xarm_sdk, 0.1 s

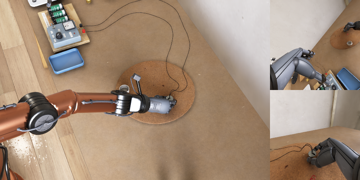R 795 -55 20, 63 46 -62, 64 -77 8, 10, tips 12 22 104, 13 54 105, 5 37 56, -8 34 50. L 538 252 323, 0 0 -100, -100 0 0, 81, tips 13 10 103, 18 -89 104, 3 -89 105, -11 -90 102. Camera 333 -896 1304, 22 57 -79, 92 -38 -1
right.set_servo_cartesian([794.8, -54.8, 19.6, 172.8, -51.1, 45.3])
right.set_gripper_position(109)
right.move_thumb(12.3, 22.4, 104.1)
right.move_index(13.4, 54.0, 105.1)
right.move_middle(5.3, 36.6, 55.9)
right.move_ring(-8.4, 33.9, 50.3)
left.set_servo_cartesian([538.3, 251.7, 323.4, 180.0, 0.0, -90.0])
left.set_gripper_position(850)
left.move_thumb(12.6, 10.3, 103.3)
left.move_index(17.8, -89.0, 104.3)
left.move_middle(3.4, -89.5, 105.3)
left.move_ring(-10.6, -90.1, 102.1)

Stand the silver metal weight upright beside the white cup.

right.set_servo_cartesian([794.2, -54.2, 27.1, 172.8, -51.1, 45.3])
right.set_gripper_position(0)
right.move_thumb(13.7, 36.6, 100.0)
right.move_index(14.9, 40.6, 101.1)
right.move_middle(5.3, 36.6, 54.5)
right.move_ring(-8.4, 34.9, 48.3)
